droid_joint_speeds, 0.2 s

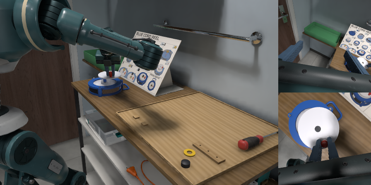R joints 48 56 -58 121 -127 79 42, 452 -214 117, 38 12 -92, 27 -96 -1, 16. L joints 30 81 -2 137 -111 57 36, 450 265 417, 87 -31 -38, -34 -94 -1, 110. Torso joints 382. Base. Camera -541 -697 459, 88 30 -38, 32 -95 0

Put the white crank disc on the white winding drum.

[0.13, -0.38, -0.11, -0.34, 0.05, -0.04, -0.50, 1.00, -0.02, 0.00, 0.01, 0.00, -0.01, -0.01, 0.00, 0.00, 0.002, 0.000, 0.000, 0.00]
